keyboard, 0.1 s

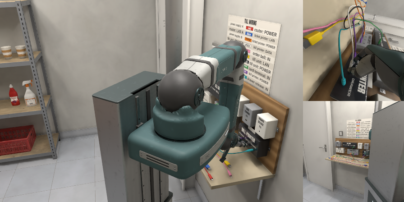R 420 696 1006, 84 52 17, -18 -3 98, 1, tips 14 37 123, 17 60 125, 6 45 63. Base. Camera 1664, -1 41 91, 100 3 0

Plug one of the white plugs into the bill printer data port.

> d1 i2 l1 x1
